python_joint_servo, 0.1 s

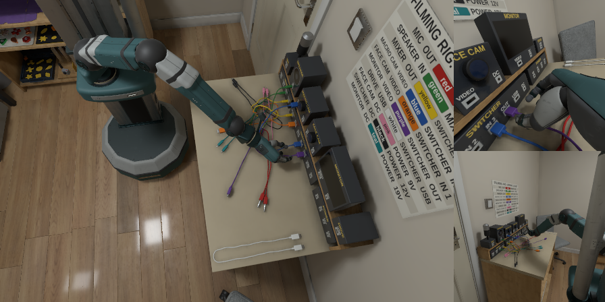R joints -54 57 73 -18 68, 510 680 66, -7 85 -52, 99 11 4, 18, tips 15 24 124, 15 70 125, 6 44 72. Torso joints 506. Base. Camera 837 349 996, -37 10 -92, 18 98 4
arm.servo_j([-0.941, 1.002, 1.282, -0.313, 1.184])
arm.gripper.move(0.018)
arm.move_thumb(0.015, 0.024, 0.124)
arm.move_index(0.015, 0.070, 0.125)
arm.move_middle(0.006, 0.044, 0.072)
torso.move(0.506)
base.move(0.000, 0.000, 0.000)

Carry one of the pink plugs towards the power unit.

arm.servo_j([-0.931, 0.940, 1.376, -0.342, 1.186])
arm.gripper.move(0.017)
arm.move_thumb(0.015, 0.025, 0.124)
arm.move_middle(0.006, 0.044, 0.073)
